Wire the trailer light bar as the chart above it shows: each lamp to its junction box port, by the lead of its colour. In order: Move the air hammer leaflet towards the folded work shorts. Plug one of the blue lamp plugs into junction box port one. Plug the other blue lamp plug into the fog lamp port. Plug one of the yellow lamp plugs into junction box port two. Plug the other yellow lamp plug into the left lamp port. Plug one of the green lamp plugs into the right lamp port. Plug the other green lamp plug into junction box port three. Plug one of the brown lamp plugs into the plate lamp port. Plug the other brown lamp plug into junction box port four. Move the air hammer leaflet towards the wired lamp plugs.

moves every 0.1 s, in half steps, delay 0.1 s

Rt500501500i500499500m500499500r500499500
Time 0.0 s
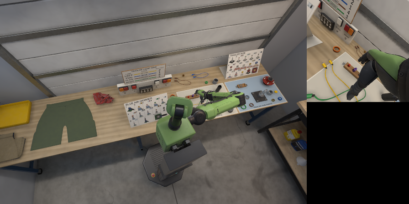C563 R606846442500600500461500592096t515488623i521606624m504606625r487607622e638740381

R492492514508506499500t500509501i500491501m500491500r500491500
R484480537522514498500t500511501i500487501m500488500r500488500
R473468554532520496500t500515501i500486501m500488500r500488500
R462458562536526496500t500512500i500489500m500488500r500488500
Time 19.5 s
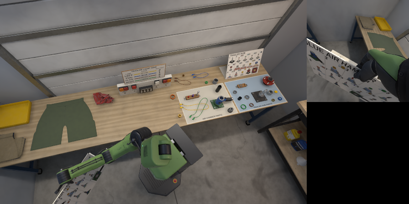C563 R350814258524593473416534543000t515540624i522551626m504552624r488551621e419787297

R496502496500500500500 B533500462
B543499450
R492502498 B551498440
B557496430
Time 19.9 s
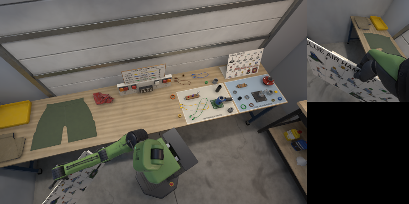C563 R338813266521593471420534550000t515540624i522551626m504552624r488551621e409788299

B563496425
R501498504 B567495422
B570494420
B570494419
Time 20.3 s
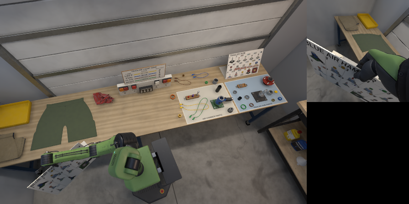C563 R314813289514593467432533565000t515540624i522551626m504552624r488551621e391787307

B569494423
B567494425
B563495431
B557495440
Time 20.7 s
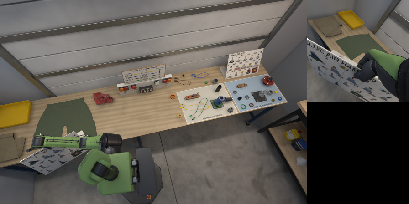C563 R294814321507593465449534579000t515540624i522551626m504552624r488551621e373787321

B549496448
R503496498 B541497458
B531498470
B521498480
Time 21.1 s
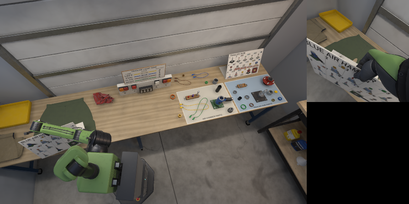C563 R283814347501593464462534586000t515540624i522551626m504552624r488551621e362787333

R505494496 B510498490
R503494495
hold
hold
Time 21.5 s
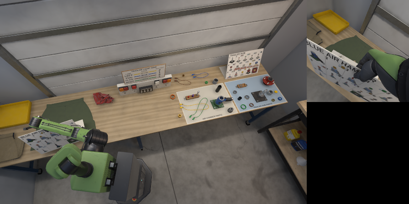C563 R281814352500593464465534587000t515540624i522551626m504552624r488551621e359787336

hold
hold
hold
Ri497477489r500497499
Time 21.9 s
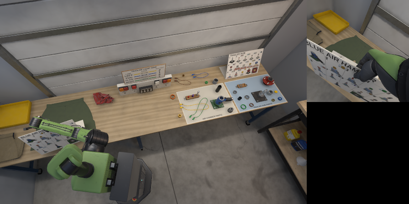C563 R281814352499593464465534587000t515540624i522551626m504552624r488551621e359787336

hold
hold
hold
R500518500 B500500500
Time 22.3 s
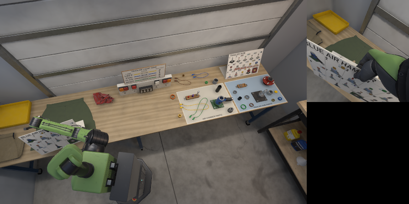C563 R282813352499593464465534588000t515539624i521551626m504552624r487551621e359787336

R500540500
R498556501
R497558505
R491552520501500502500
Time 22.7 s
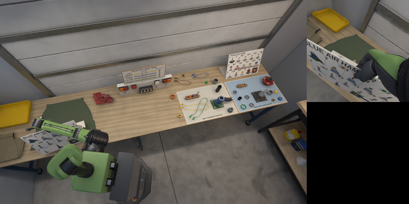C563 R281821353500593464466534588000t515539624i521551626m504552624r487551621e361789336

R484542537504500502500
R481530549504500502500
R481522552505500503500
R484520550505500503500
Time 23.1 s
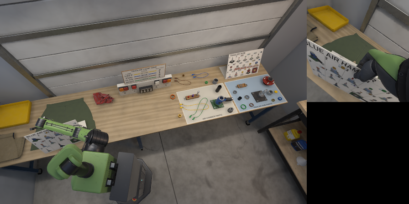C563 R278830359499594466465532588000t515539624i521551626m504552624r487552622e360787337

R486516543
R490514535
R493512526501500502500
R495510519501500502500
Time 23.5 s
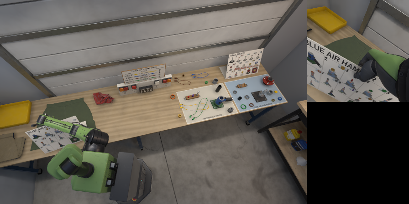C563 R275834368498595468465530589000t515540624i521551626m504552624r487552622e356783341

R499508514i497476488m500495498r501495498
R500506510
hold
hold
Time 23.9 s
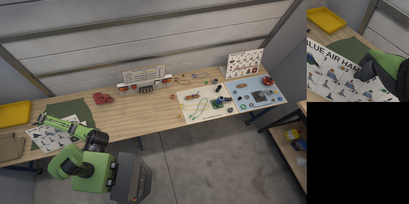C563 R274835371498595468465529589000t515539624i521551626m504552625r487552622e354780341

hold
Rt503526488i498483492m500497498r501497499
R504508502t501509497i499494498m500499499r500499500
Rt500499500i500501500m500501500r500501500
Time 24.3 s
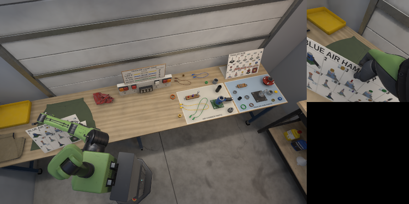C563 R273835371497595468465529589000t515539624i521552626m504552625r487552622e354780342

Rt500498500i500502500m500502500r500502500
Rt500497500i501506501m500503500r500504500
Rt500498499i500507501m500505500r500505500
Rt500490499i500512498m500512500r500511500
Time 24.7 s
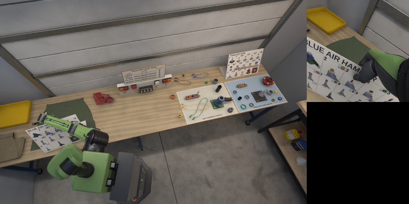C563 R274836372497595468465529589004t515535625i521553626m504555625r487555622e355780342

Rt500481500i501525498m500519501r500520500
Rt500482500i500526496m500515500r500516500
Rt500489500i500516499m500512500
Ri499504501m500506500r500506500
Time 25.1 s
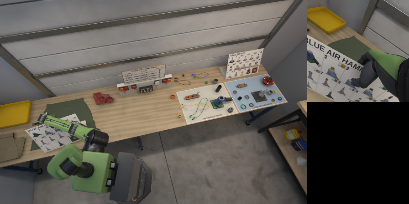C563 R274837371498595469465529589039t515519625i522574625m504571625r487572622e355781342

Rt500499500i500498501
hold
Ri500499500
R501496502501500502500
R496480511
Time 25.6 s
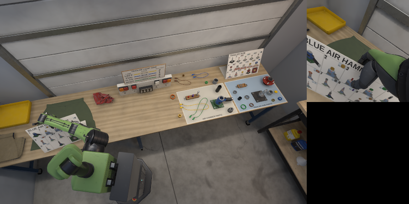C563 R274837372498595469465529589047t515515624i521578625m504577625r487578622e355781342

R489462522503502503500
R486448527504504505500
R490448526504504505500
R491452523504504505500
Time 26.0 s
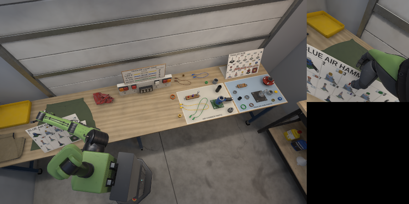C563 R272830375495595471466526590047t515515624i521578625m504577625r487578622e354778344

R494458521504502505500
R497476513
R498492504
hold
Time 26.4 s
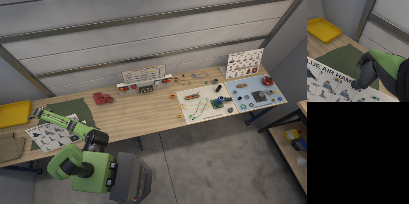C563 R271822380492596473466523591047t515515624i521578625m504577625r487578622e354776346

hold
hold
Rt500497501i499504501m500496498r500499499
Rt500489501i498513501m501480488r501487494
Rt500480500i496520500m501472472r502469478
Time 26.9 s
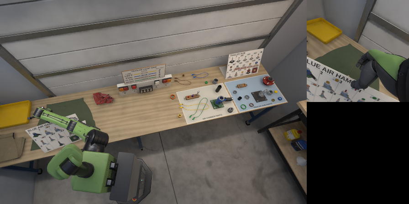C563 R271822380492596473466523591049t515514625i520580626m504575624r487577621e353776346

Rt500477498i495520498m502473458r502466459
Rt500483497i496515497m501486464r501477457
Rt500491498i498508498m501496482r501492471
Rm501498493
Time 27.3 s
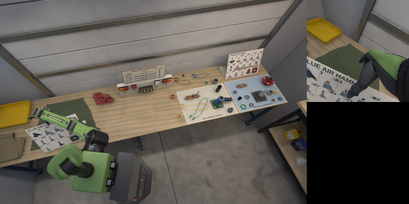C563 R271822380492596473466523591069t515490623i515604624m506544579r489540577e353776346

Rm500500496r501500494
R500500503501502502500t500510501i500496501m500500497r500501495
R500502518505504509500t501516501i500488502
R502508540511506517500t500516498
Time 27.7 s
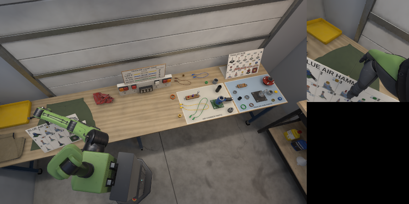C563 R270822380490596473467522592065t515493624i515603625m506544574r490540567e354776346

R506514560515508524500t500512492i500486495
R513514575518510532500t501513484i500489491
R527516586523508538500t501510485i501487483
R544518594526506541500t501511490i501489487
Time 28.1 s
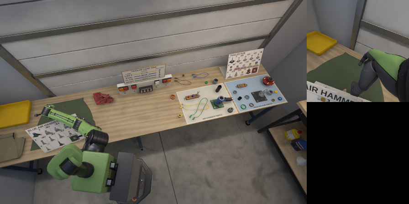C563 R271824394471595486470505595036t516513613i515584619m506544574r490540566e361781350

R561518590527502540500t501510496i501490492
R575518581526496535500t501506499i501491498
R589520564524488529500t500502500
R599520551522480526500
